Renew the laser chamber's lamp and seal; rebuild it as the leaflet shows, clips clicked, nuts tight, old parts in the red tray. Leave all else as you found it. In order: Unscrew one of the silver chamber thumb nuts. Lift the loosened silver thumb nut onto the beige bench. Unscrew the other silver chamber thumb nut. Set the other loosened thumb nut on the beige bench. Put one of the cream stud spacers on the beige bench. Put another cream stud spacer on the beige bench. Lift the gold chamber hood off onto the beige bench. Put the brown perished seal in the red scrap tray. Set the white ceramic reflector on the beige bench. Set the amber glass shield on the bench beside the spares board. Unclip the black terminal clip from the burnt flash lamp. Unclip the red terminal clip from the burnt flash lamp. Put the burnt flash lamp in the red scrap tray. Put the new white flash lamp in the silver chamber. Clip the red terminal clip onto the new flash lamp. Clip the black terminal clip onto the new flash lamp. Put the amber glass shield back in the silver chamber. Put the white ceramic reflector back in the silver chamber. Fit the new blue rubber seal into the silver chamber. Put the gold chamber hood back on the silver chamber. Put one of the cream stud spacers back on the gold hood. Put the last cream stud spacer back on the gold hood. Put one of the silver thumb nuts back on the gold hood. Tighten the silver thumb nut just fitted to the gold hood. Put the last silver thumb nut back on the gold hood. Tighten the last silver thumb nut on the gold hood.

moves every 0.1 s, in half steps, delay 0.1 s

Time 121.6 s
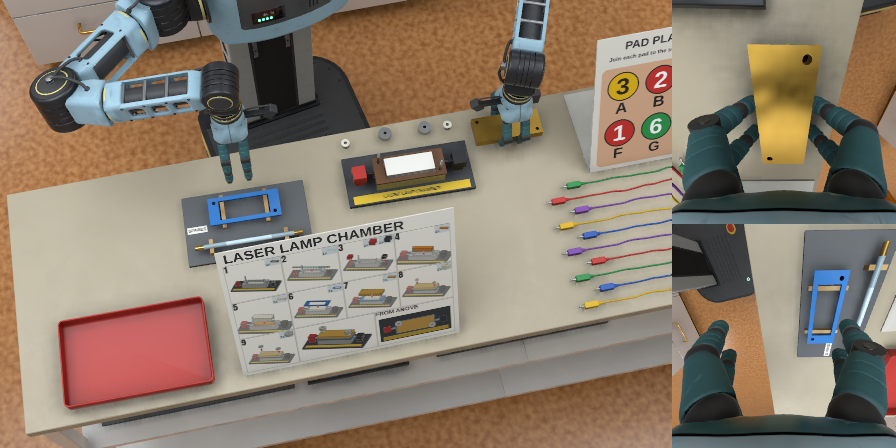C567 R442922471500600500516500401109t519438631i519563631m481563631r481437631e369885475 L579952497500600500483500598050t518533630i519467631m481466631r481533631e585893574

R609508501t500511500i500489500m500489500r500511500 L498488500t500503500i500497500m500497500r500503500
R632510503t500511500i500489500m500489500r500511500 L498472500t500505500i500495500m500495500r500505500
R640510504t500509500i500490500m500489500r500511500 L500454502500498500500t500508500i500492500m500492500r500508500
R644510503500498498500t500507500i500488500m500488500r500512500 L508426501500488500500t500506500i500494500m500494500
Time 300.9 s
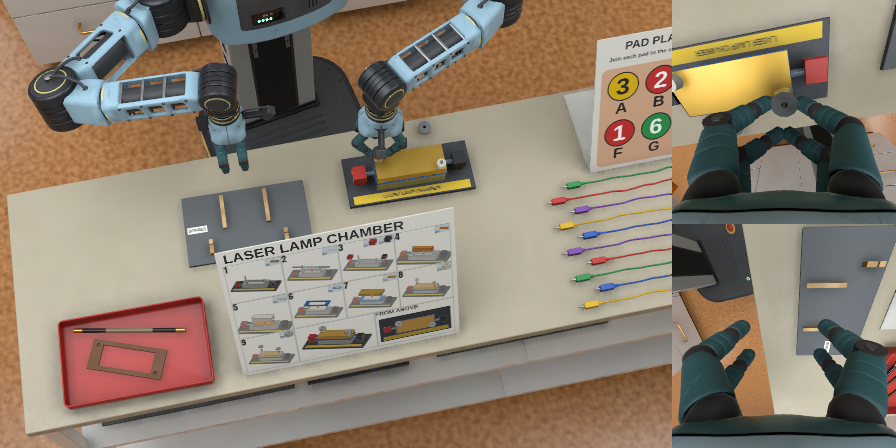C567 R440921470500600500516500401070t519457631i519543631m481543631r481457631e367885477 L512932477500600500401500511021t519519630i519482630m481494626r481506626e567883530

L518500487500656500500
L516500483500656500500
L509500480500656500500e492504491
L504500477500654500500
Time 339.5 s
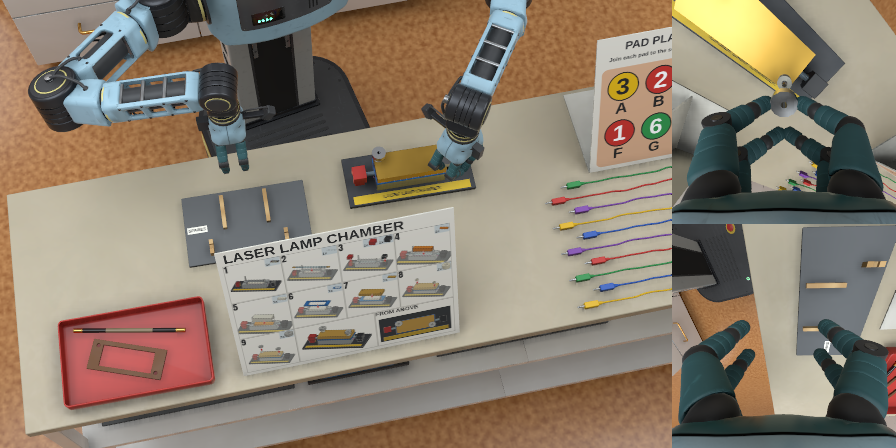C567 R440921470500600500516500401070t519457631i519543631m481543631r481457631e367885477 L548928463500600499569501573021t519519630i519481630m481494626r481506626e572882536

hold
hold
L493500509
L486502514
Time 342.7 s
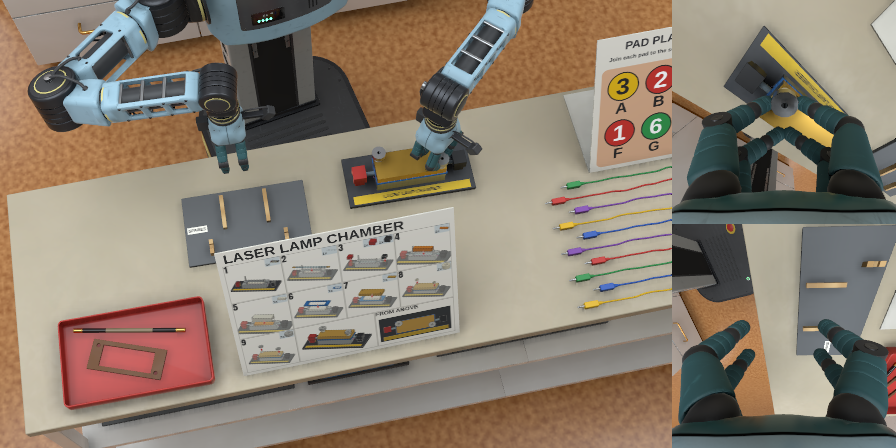C567 R440921470500600500516500401070t519457631i519543631m481543631r481457631e367885477 L539932472500600500430500429021t519519630i519482630m481494626r481506626e575887539

L524500510500656500500e508500515
L525500504500656500500
L524500500500656500500
L523500494500654500500
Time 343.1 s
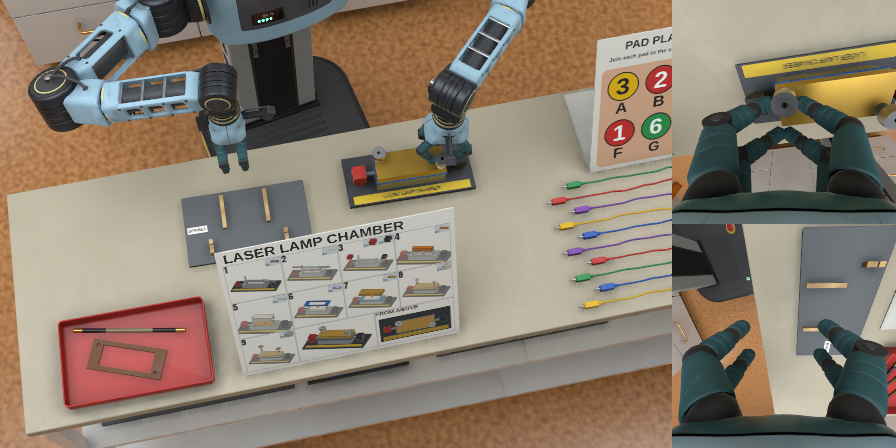C567 R440921470500600500516500401070t519457631i519543631m481543631r481457631e367885477 L544933473500600500402500520021t519519630i519482630m481494626r481506626e577887542

L520500489500654500500
L516500485500654500500
L513500482500656500500
L507500481500656500500
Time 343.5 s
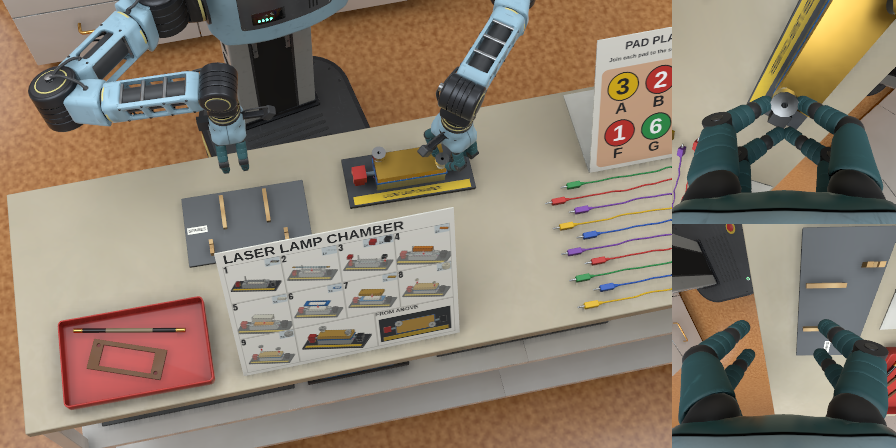C567 R441921470500600500516500401070t519457631i519543631m481543631r481457631e367885477 L547933471500600500452500588021t519519630i519482630m481494626r481506626e576888541

L503500479500648500500e489496484
L500498486498606498500e492496487
L499498494498560498500
hold
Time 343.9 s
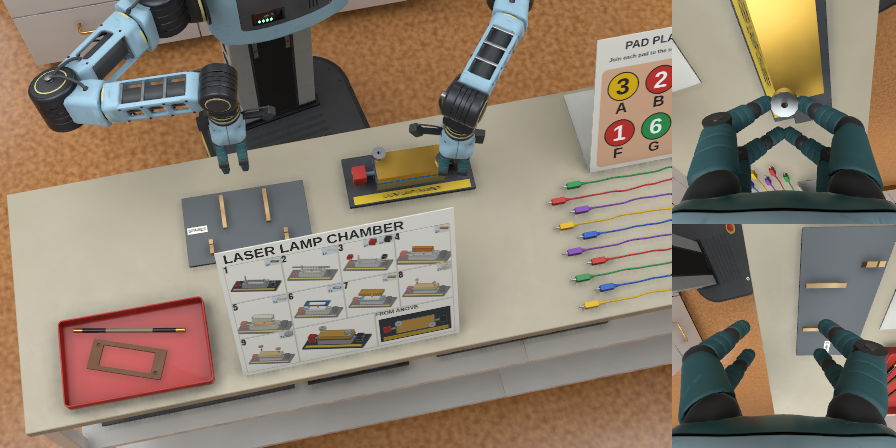C567 R440921470500600500516500401070t519457631i519543631m481543631r481457631e367885477 L547933468500600500515500599021t519519630i519482630m481494626r481506626e575888539

L498500502500506500500
hold
hold
L501500504500492500500t500493498i500512496m500504498r500496498
L499500506500480500500t500501500i500500501m500499500r500499500
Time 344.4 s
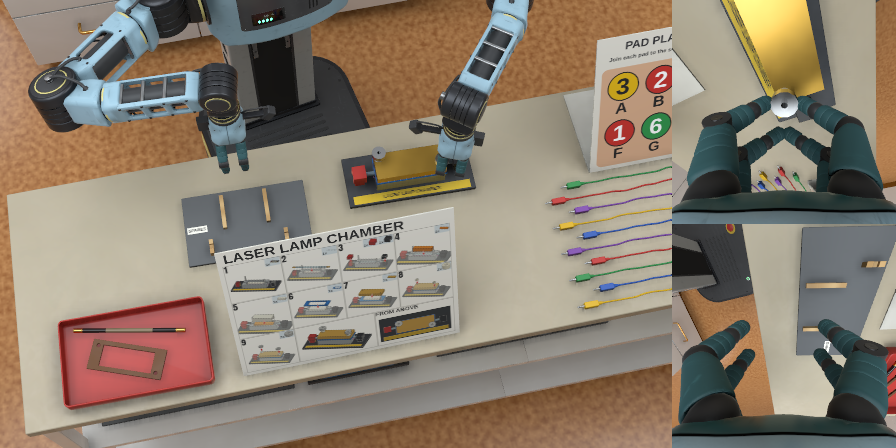C567 R440921470500600500516500401070t519457631i519543631m481543631r481457631e367885477 L547933468500600500520500598021t519519630i519482630m481494626r481506626e575888539

L500500514500438500500t500502500i500498500m500498500r500502500
L499500520500396500500t500504500i500496500m500496500r500504500
L496498523500364500500t500504500i500496499m500496500r500505500
L492498524500352500500
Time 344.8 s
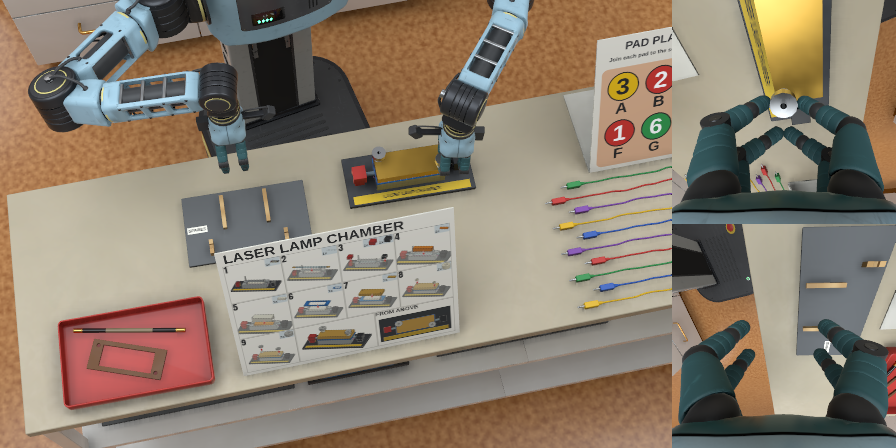C567 R440921470500600500516500401070t519457631i519543631m481543631r481457631e367885477 L547933469500600500492500600027t519521630i519478631m481492626r481508626e575888540

L485498521500348500500t500501500i500499500m500492502r500509502
L481498519500346500500m500489503r500510503e503494506
L478498514500346500500t500500501i500499501m500489504r500510504e500490502
L477498510500346500500t500501501m500492503r500508503
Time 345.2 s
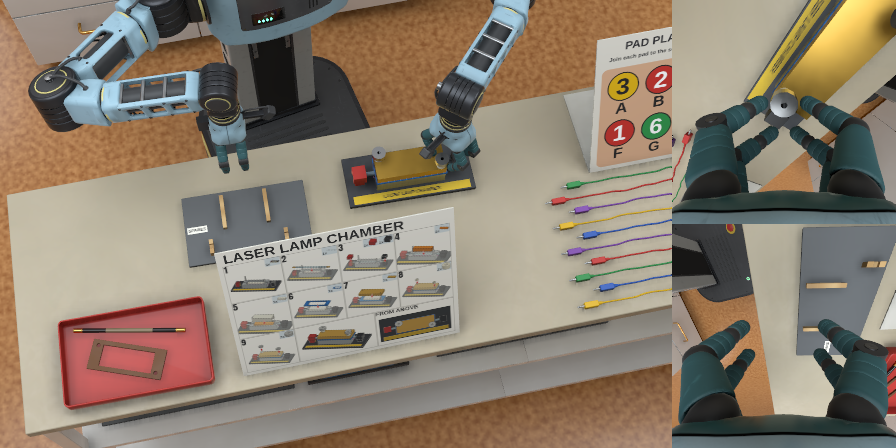C567 R441921470500600500516500401070t519457631i519543631m481543631r481457631e367885477 L545933472500600500420500560032t519524630i519476630m481484628r481516628e576888542

L476498504500346500500m500495502
L476498500500346500500m500497501r500503501
L477498494500344500500
L478500489500344500500
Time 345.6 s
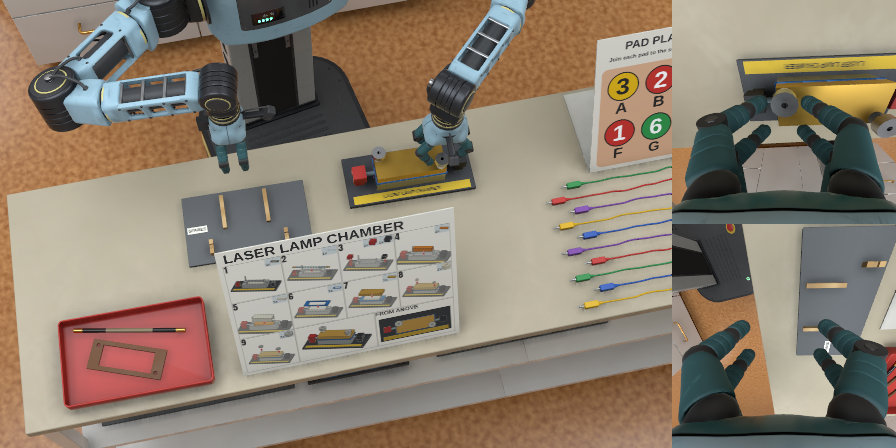C567 R440921470500600500516500401070t519457631i519543631m481543631r481457631e367885477 L542932473500600500403500477034t519525631i519475631m481476631r481524631e576887541

L483500484500346500500m500499500r500501500e487492480
L485500482500346500500e487488482
L491498479500346500500
L497496478498346500500
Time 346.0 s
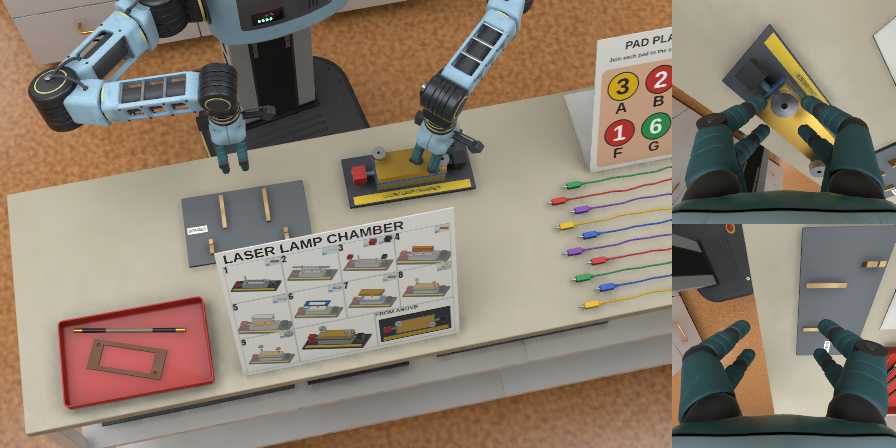C567 R440921470500600500516500401070t519457631i519543631m481543631r481457631e367885477 L539933471500600500456500410034t519525631i519475631m481475631r481525631e574886538

L502498477500346500500
L507498479500346500500
L511498482500346500500
L516498485500346500500
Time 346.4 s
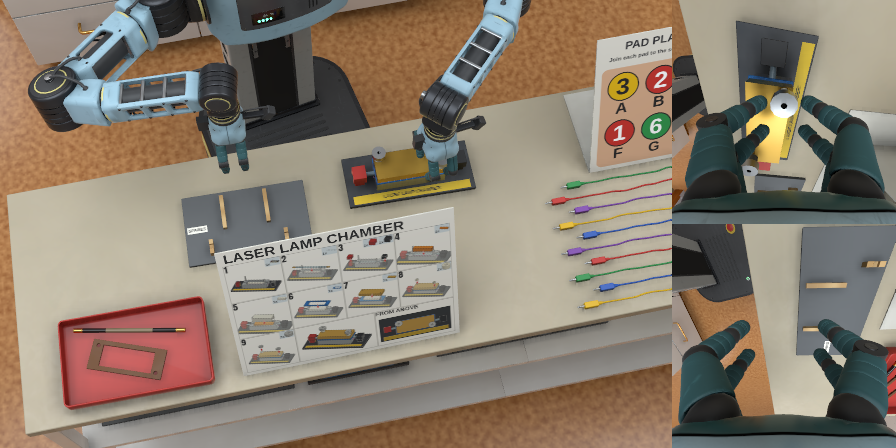C567 R440921470500600500516500401070t519457631i519543631m481543631r481457631e367885477 L539932466500600500550501414034t519525631i519475631m481475631r481525631e572885535

L520498489500346498500
L523500492500346500500
L524500498500346500500
L525500502500346500500e506492511
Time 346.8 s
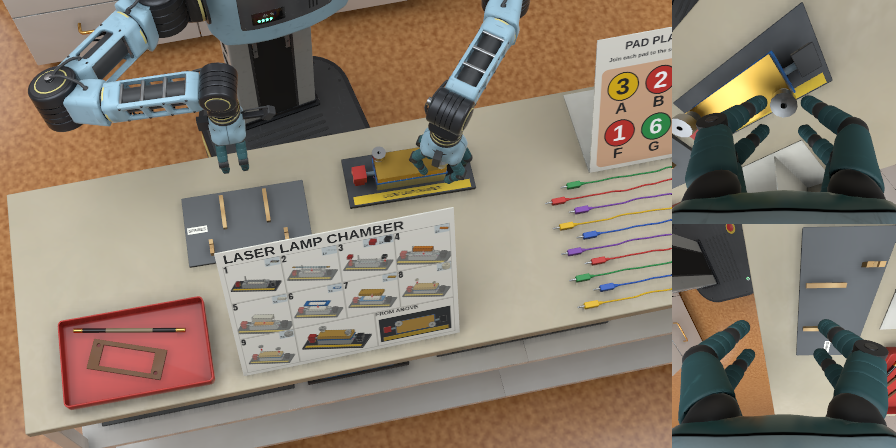C567 R440921470500600500516500401070t519457631i519543631m481543631r481457631e367885477 L542932464500600500599500483034t519525631i519475631m481475631r481525631e572885535

L522498509500346500500
L520498513500354498500
L514496512500394500500
L507498507500442500500
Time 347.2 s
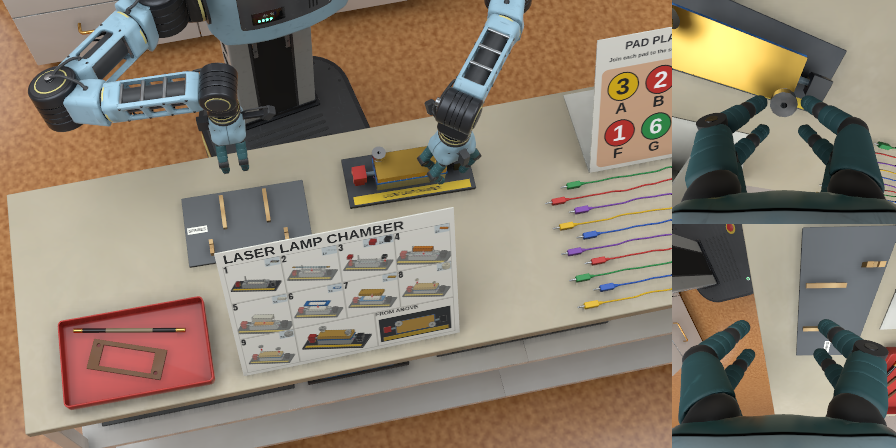C567 R440921470500600500516500401070t519457631i519543631m481543631r481457631e367885477 L545932465500600500583500556034t519525631i519475631m481475631r481525631e573884536

hold
L500500502
hold
hold
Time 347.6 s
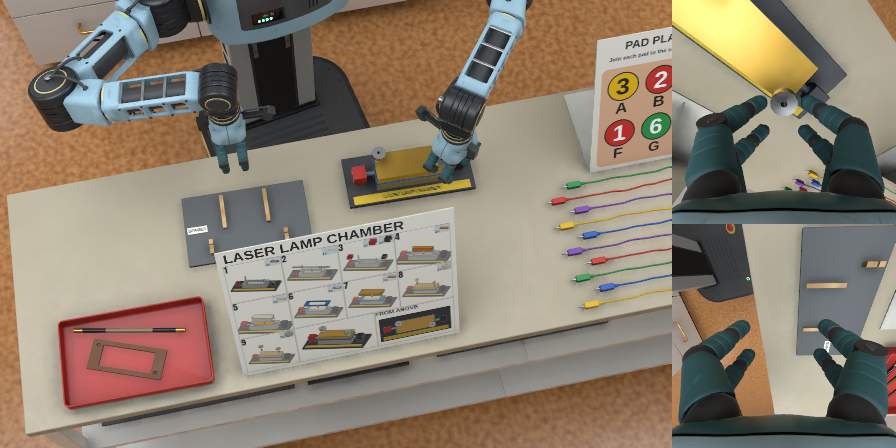C567 R440921470500600500516500401070t519457631i519543631m481543631r481457631e367885477 L546932466500600500566500575034t519525631i519475631m481475631r481525631e573883537

Lt500494500i500505500m500505500r500495500
L498498502500502500500
L498498500500504500500t500494500i500505500m500505500r500495500
L498498498500508500500t500495500i500505500m500505500r500495500
L498498498500518500500t500499500i500501500m500505500r500495500
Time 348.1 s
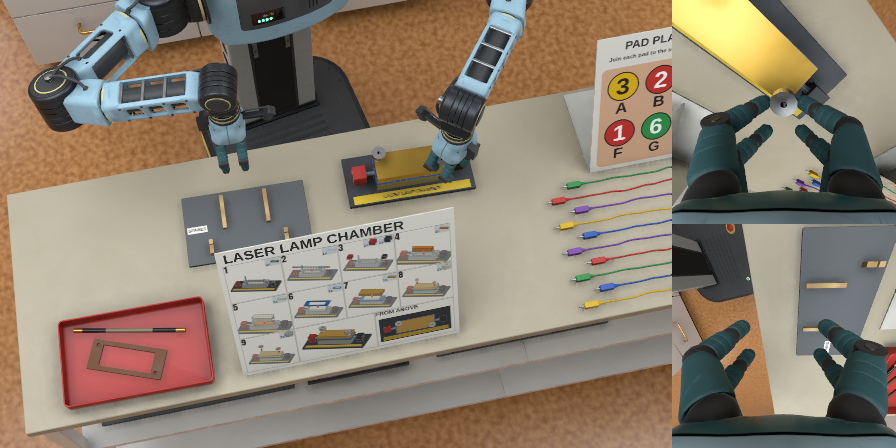C567 R440921470500600500516500401070t519457631i519543631m481543631r481457631e367885477 L546932466500600500567500575025t519520632i519479631m481479631r481521631e573883537

L495500497500532500500t500495498i500506498m500505499r500495499
L489500494500570500500t500488495i500515494m500512495r500488495
L485500492498608500500t500483493i500524490m500519491r500480491
L479498493498636500500t500483493i500524489m500518491r500482491
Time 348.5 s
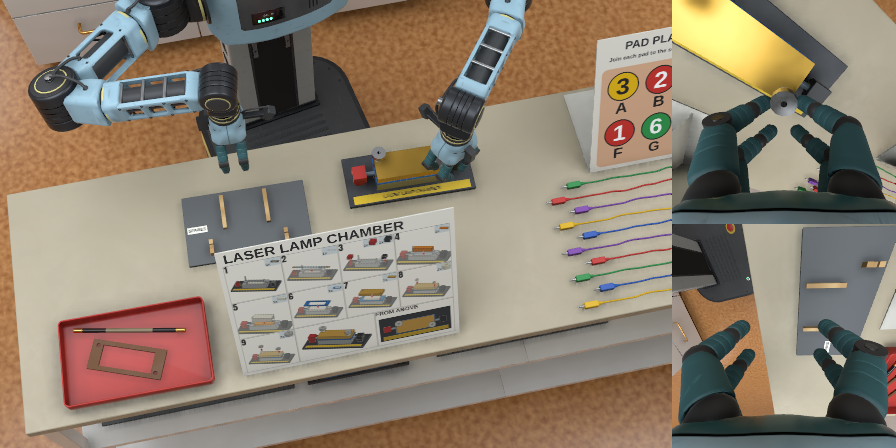C567 R441921470500600500516500401070t519457631i519543631m481543631r481457631e367885477 L546932465500600500578500562022t519519631i519480631m481486630r481514630e572884536

L475498496498648500500m500511495r500489495
L474498502500650500500m500509496
L475498508500652500500r500491496
L478498514500652500500e497498496
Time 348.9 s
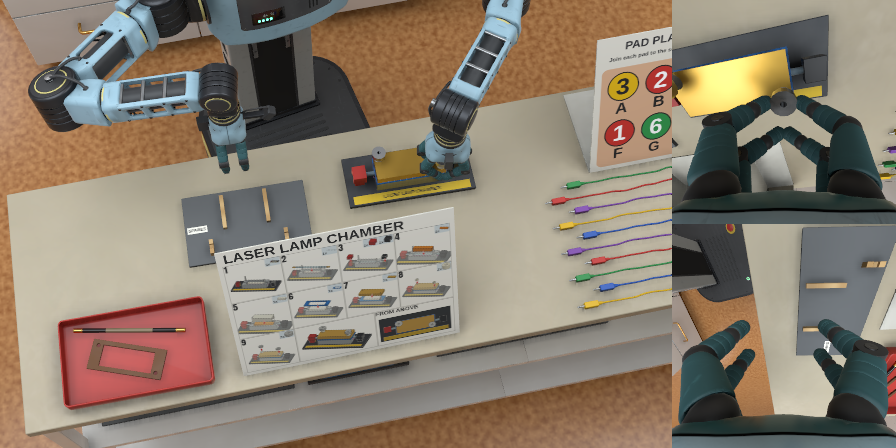C567 R441921470500600500516500401070t519457631i519543631m481543631r481457631e367885477 L542932464500600500599500487021t519518631i519481631m481494626r481506627e571885534

L481498517500652500500
L485498521500652500500
L490498524500652500500
L494498525500652500500
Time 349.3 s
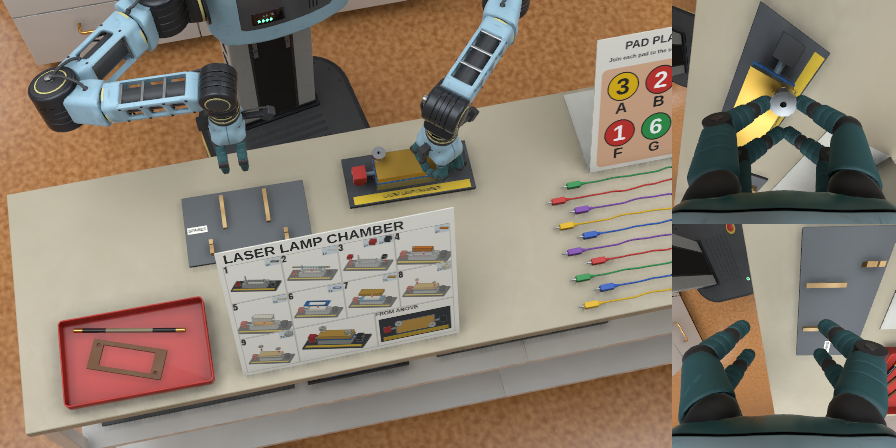C567 R440921470500600500516500401070t519457631i519543631m481543631r481457631e367885477 L539932466500600500555500416021t519518631i519481631m481494627r481506627e572885535

L500498526498652500500
L504498526500652500500
L510498525500652500500
L516498522500652500500e511500516
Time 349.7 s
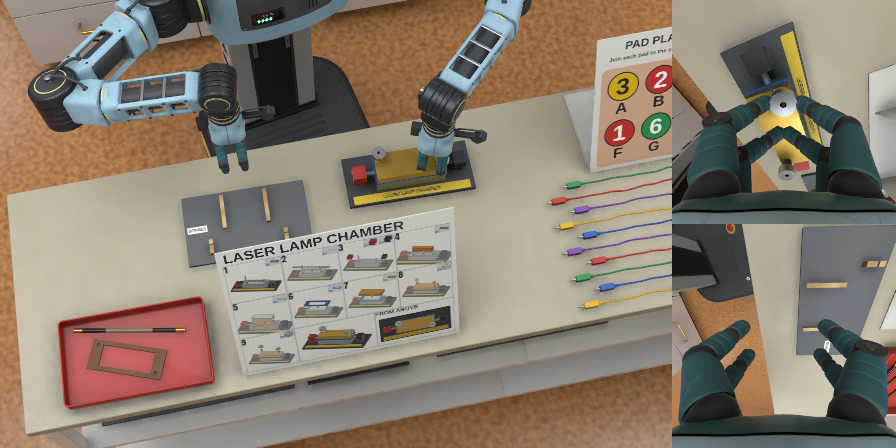C567 R440921470500600500516500401070t519457631i519543631m481543631r481457631e367885477 L538932470500600500472500404021t519518631i519481631m481494627r481506627e574886537

L519498517500652500500
L522498513500652500500
L524498508500652500500
L527498502500652500500
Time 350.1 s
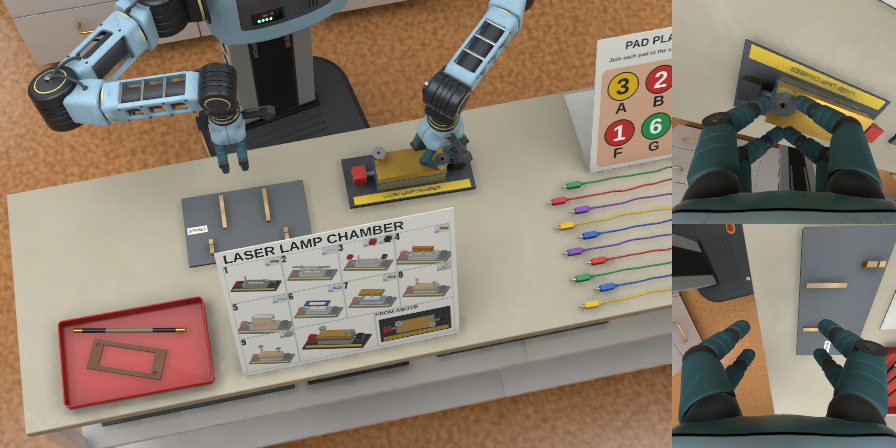C567 R440921470500600500516500401070t519457631i519543631m481543631r481457631e367885477 L540932473500600500409500459021t519518631i519481631m481494627r481506627e575887540

L526498498500652500500
L525498492498652500500
L522498486498652500500
L518498483500652500500e494498491
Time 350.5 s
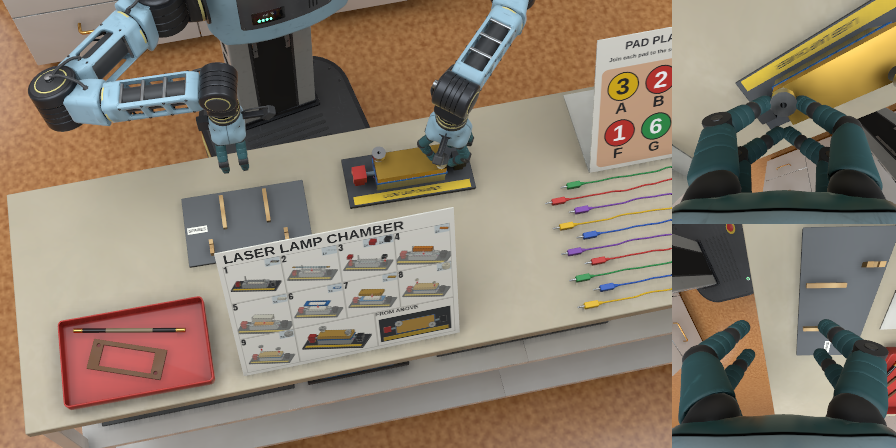C567 R440921470500600500516500401070t519457631i519543631m481543631r481457631e367885477 L544932473500600501410500543021t519518631i519481631m481494627r481506627e576888541

L513498480500652500500e492496487
L508498476500652500500e489498482
L504498477498644500500e489498482
L501498482498604500500
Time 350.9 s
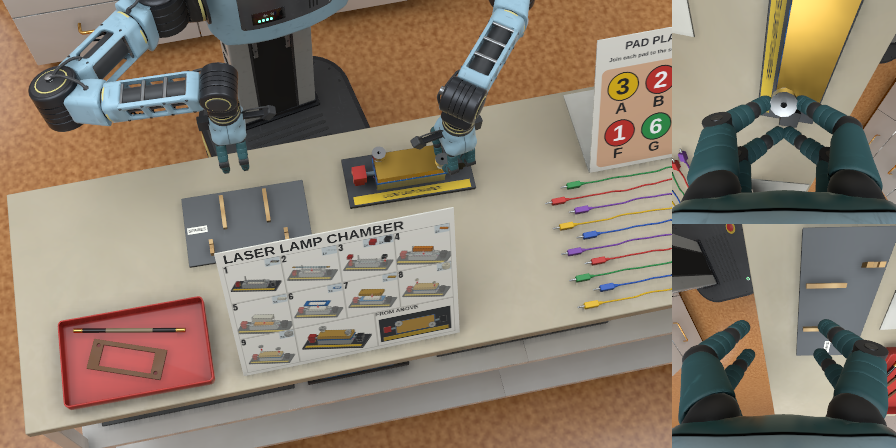C567 R441921470500600500516500401070t519457631i519543631m481543631r481457631e367885477 L547933470500600501474499597021t519518631i519481631m481494627r481506627e575888540

hold
hold
hold
L500498500500500500500
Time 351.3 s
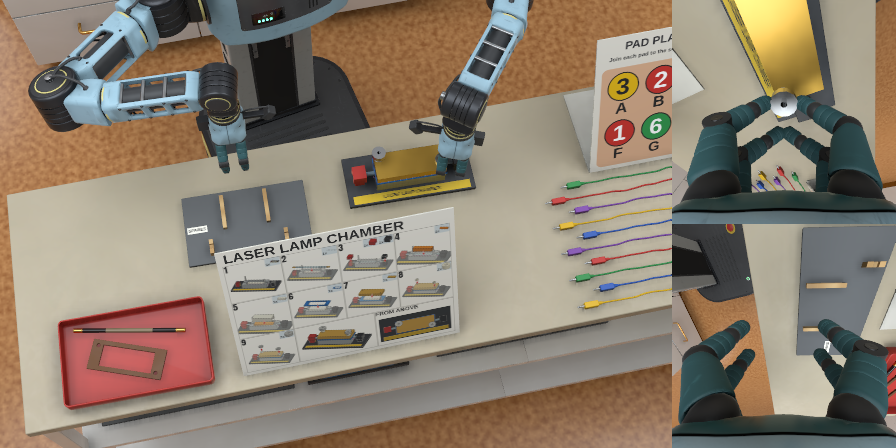C567 R441921470500600500516500401070t519457631i519543631m481543631r481457631e367885477 L547933468500600500520500598021t519518631i519481631m481494627r481506627e575888539

hold
hold
hold
L498498500500492500500t500492498i500512496m500505498r500496498
L498498502500478500500t500501500i500501500m500499500r500499500
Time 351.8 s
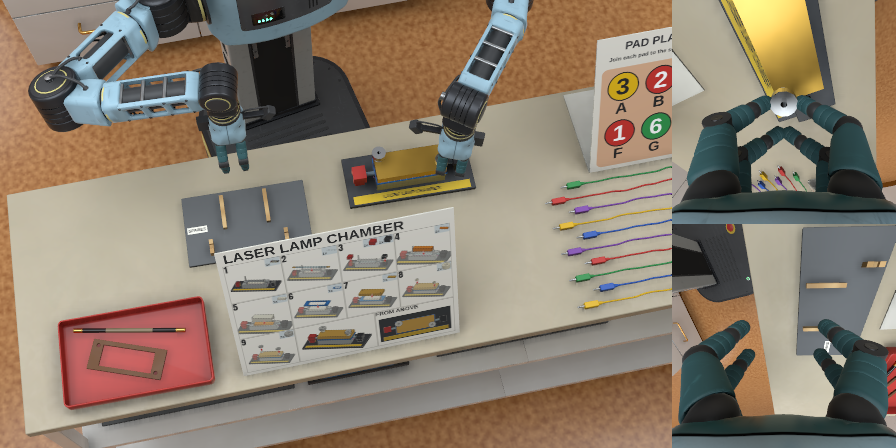C567 R440921470500600500516500401070t519457631i519543631m481543631r481457631e367885477 L547933468500600500521500598021t519518631i519481631m481494627r481506627e574888538

L500498510500438500500t500502500i500498500m500498500r500502500
L497498519498396500500t500503500i500496500m500496500r500504500
L494498523498364500500t500505500i500493500m500490502r500512502
L490498524500350500500t500505500m500487503r500514503
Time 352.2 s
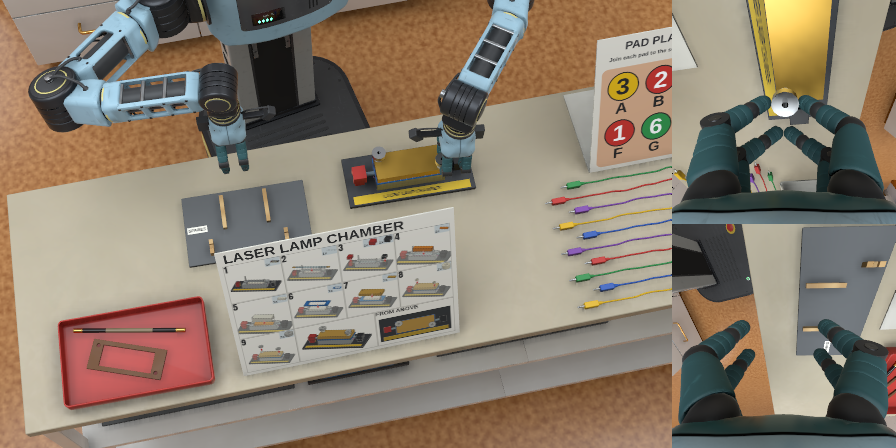C567 R440921470500600500516500401070t519457631i519543631m481543631r481457631e367885477 L547932469500600500483500599028t519522631i519478631m481491627r481509627e575888539

L487500522500346500500t499503500i500498500m500488503r500512503
L483500519500344500500t499500500m500491502r500508502
L478500514500344500500r500505501e500492502
L475498510500346500500t500499500m500497501
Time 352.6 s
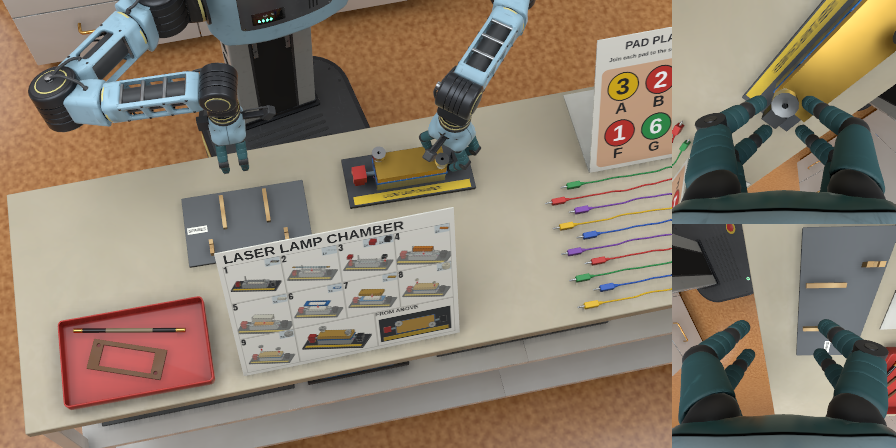C567 R440921470500600500516500401070t519457631i519543631m481543631r481457631e367885477 L545933472500600500414500551035t518526631i519475631m481478630r481522630e576888541

L476498504500346500500
L476498500500346500500r500502500
L477500494500346502500m500499500
L478500489500346500500
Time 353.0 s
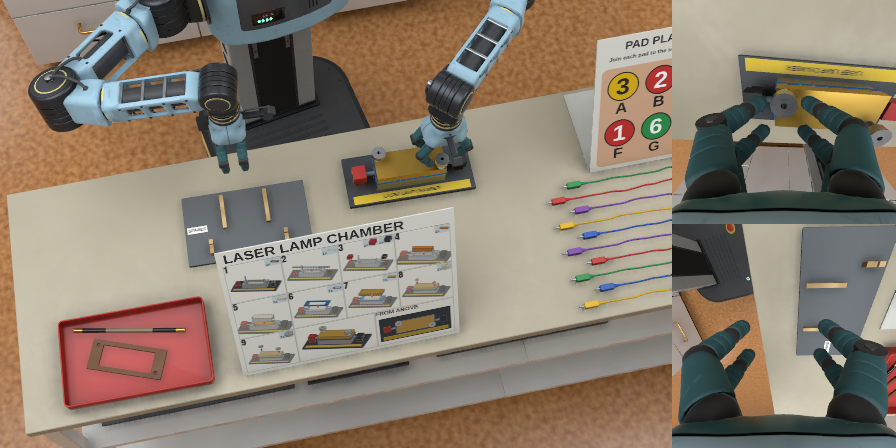C567 R440921470500600500516500401070t519457631i519543631m481543631r481457631e367885477 L541932473500600500406500466034t518525631i519475631m481476631r481524631e576887541

L483500484500346500500
L487498482500346500500
L493498479500344500500e487492482
L495498479500346500500e487488484
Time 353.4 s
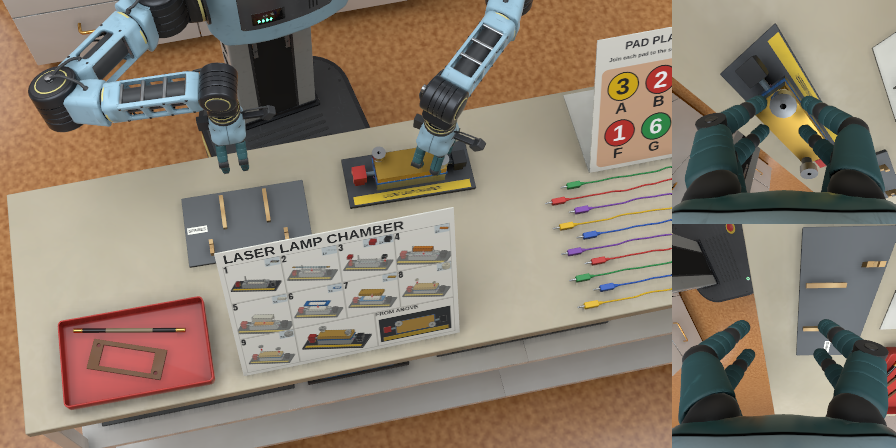C567 R440921470500600500516500401070t519457631i519543631m481543631r481457631e367885477 L538932470500600500466500406034t518525631i519475631m481475631r481525631e574887538

L502500477500346500500
L507498479498346500500
L513498482500346498500
L516498485500346498500
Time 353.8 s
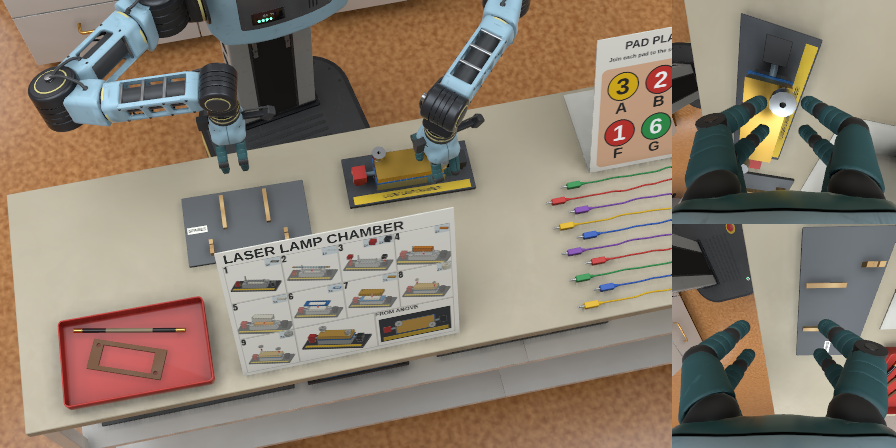C567 R440921470500600500516500401070t519457631i519543631m481543631r481457631e367885477 L539932466500600500551500414034t518525631i519475631m481475631r481525631e572885535

L518500489500346500500
L521500493500346500500
L524500498500346500500
L525498504500346500500e506494509
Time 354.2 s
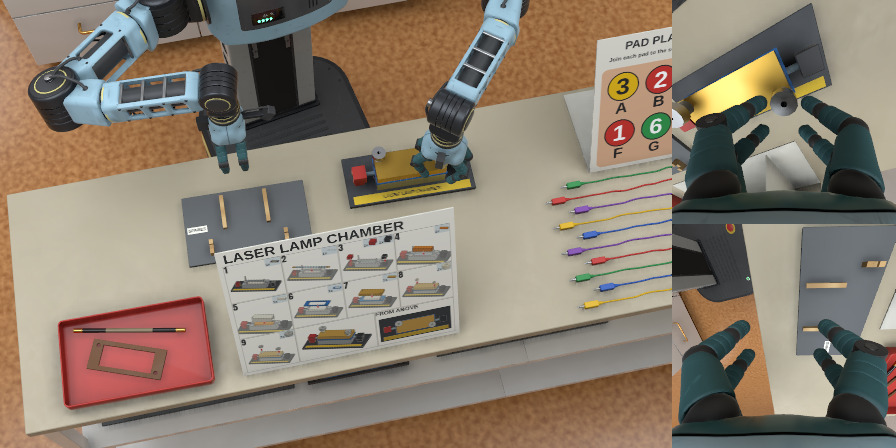C567 R440921470500600500516500401070t519457631i519543631m481543631r481457631e367885477 L542933464500600500599500484034t518525631i519475631m481475631r481525631e571885534

L524498508500346500500e508492515
L520498513500354500500e508490515
L514498510500394500500
L507500507500440500500
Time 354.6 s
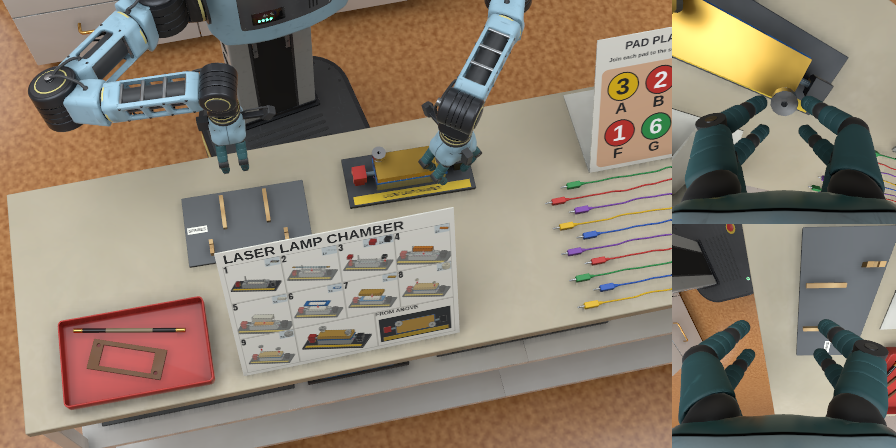C567 R440921470500600500516500401070t519457631i519543631m481543631r481457631e367885477 L546932465500600500573500569034t518525631i519475631m481475631r481525631e573883537

hold
hold
hold
hold
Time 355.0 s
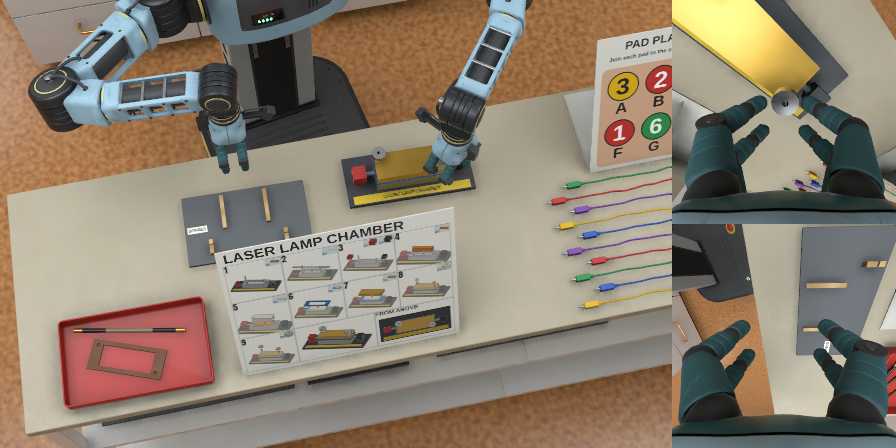C567 R440921470500600500516500401070t519457631i519543631m481543631r481457631e367885477 L546933465500600500565500576034t518525631i519475631m481475631r481525631e573883537

L498498502500502500500t500495500i500510500m500505500r500490500
L498498502500504500500
L498498502500506500500t500495500i500505500m500505500r500496500
L498498502500508500500t500499500i500499500m500505500r500496500
L498498500500518500500m500505500
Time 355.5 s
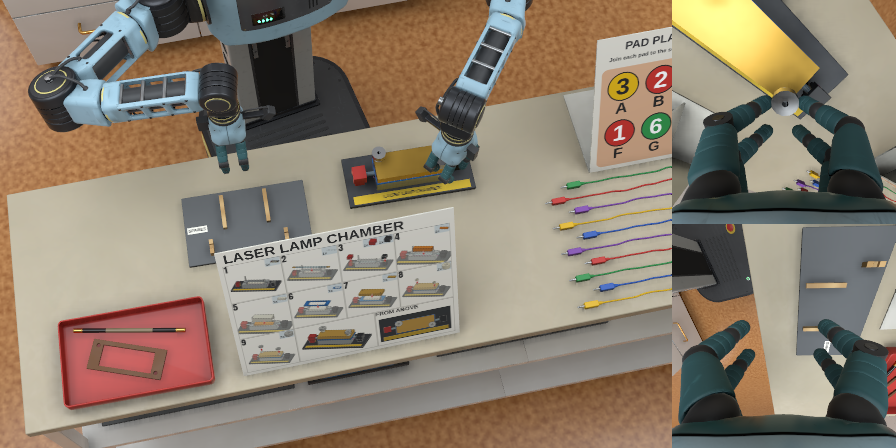C567 R440921470500600500516500401070t519457631i519543631m481543631r481457631e367885477 L546932465500600500567500574025t518521632i519480631m481481631r481518631e573883537

L496500499500532500500t500496499i500506498m500503499r500497499
L489500496498570500500t500490497i500516495m500511496r500489496
L483500495498608500500t500484494i500524490m500519491r500481491
L479498495498636500500t500483493i500525489m500519491r500481491
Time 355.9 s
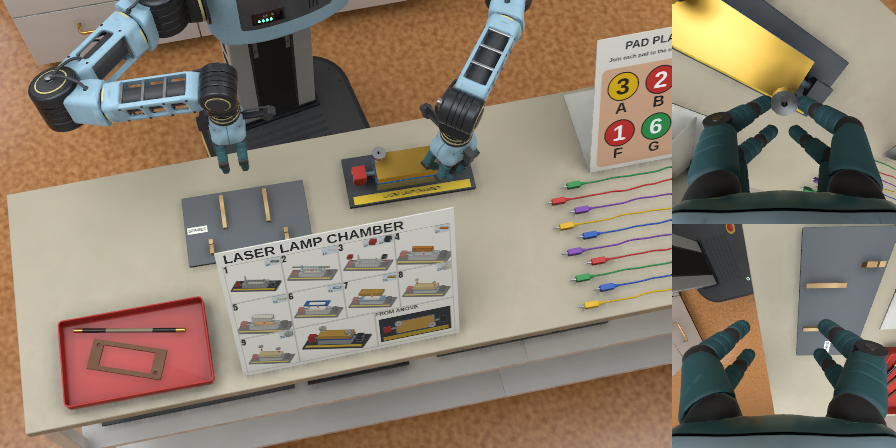C567 R440921470500600500516500401070t519457631i519543631m481543631r481457631e367885477 L545932464500600500583500556022t518520631i519481631m481488629r481511629e573883536

L477498498500648498500t500482494i500526489
L476498504500650498500t500483494m500511495r500489495
L477498508500652498500
L478498514500652500500
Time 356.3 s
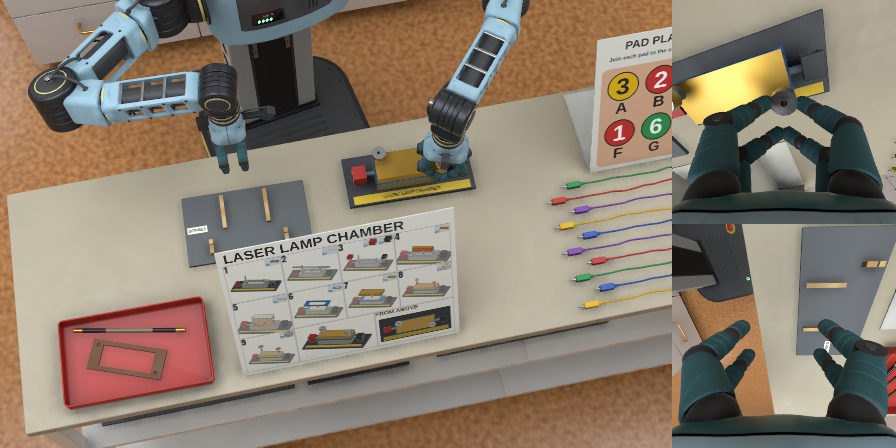C567 R440921470500600500516500401070t519457631i519543631m481543631r481457631e367885477 L541933464500600500597500477021t518519631i519481631m481494627r481505626e571885534

L481498517500652500500
L485500523500652500500e505500507
L490500524500652500500
L496498527500652500500
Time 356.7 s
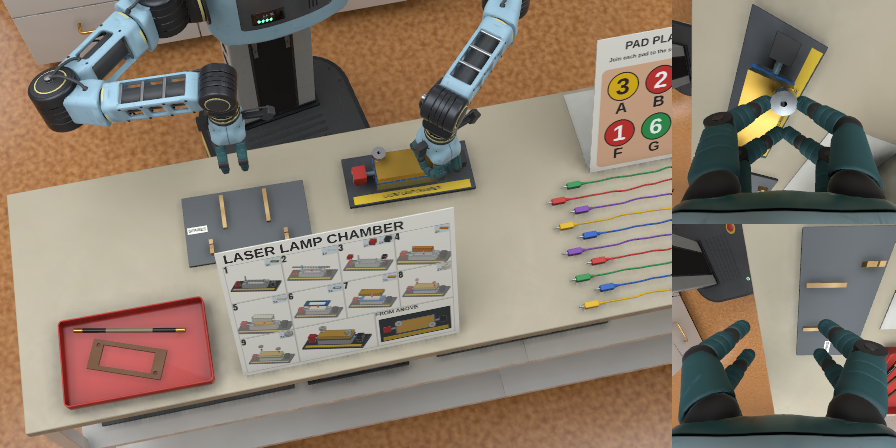C567 R440921470500600500516500401070t519457631i519543631m481543631r481457631e367885477 L538933466500600500546500411021t518519631i519481631m481494627r481505627e572886535

L500498526500652500500
L506498525500652500500
L512500524500652500500
L515498520500652500500
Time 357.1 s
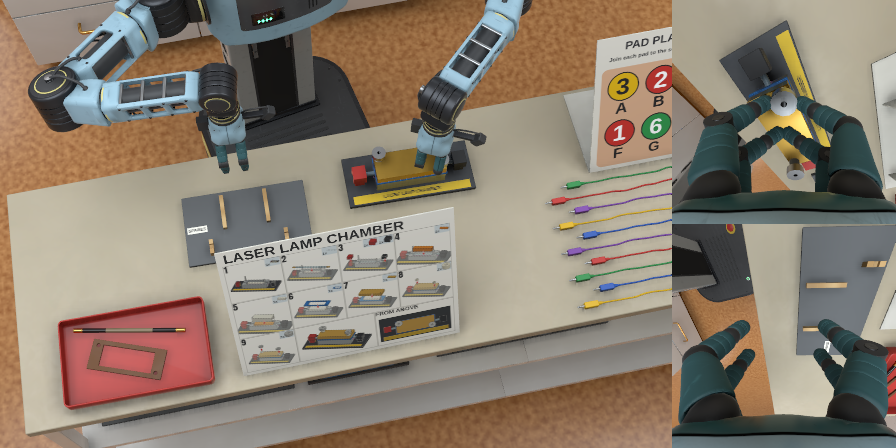C567 R440921470500600500516500401070t519457631i519543631m481543631r481457631e367885477 L538933470500600500462500407021t518519631i519481631m481494627r481505627e574886537

L519498517500654500500
L522498513500654500500e508500513
L524500508500652500500
L525498502500652500500
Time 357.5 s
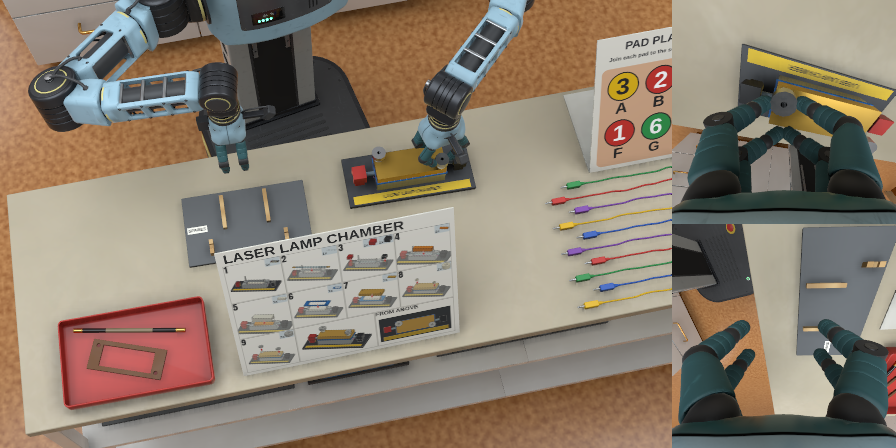C567 R441921470500600500516500401070t519457631i519543631m481543631r481457631e367885477 L541933473500600501405500469021t518519631i519481631m481494627r481505627e575887540

L526500498500652500500
L523498492500652500500
L520498487498652500500
L518498483500652500500
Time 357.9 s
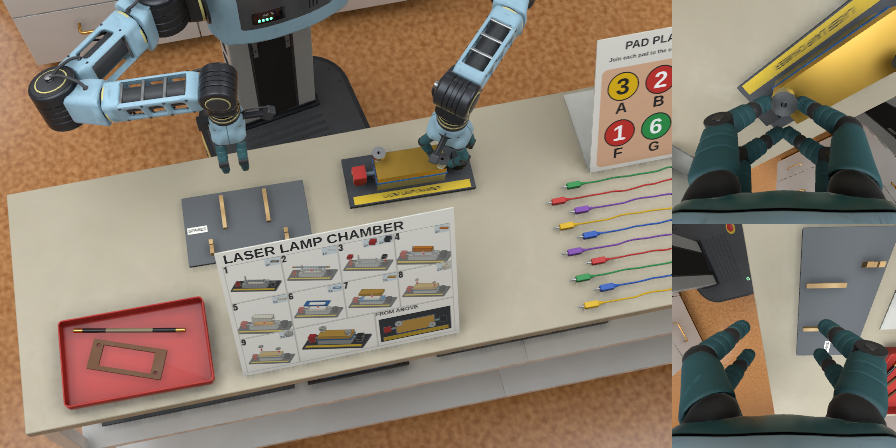C567 R441921470500600500516500401070t519457631i519543631m481543631r481457631e367885477 L545933473500600501415500552021t518519631i519481631m481494627r481505627e576888541

L513500480500652500500i500527488
L508498476500652500500e489498482
L502498477500644500500e489496484
L499498484500604500500
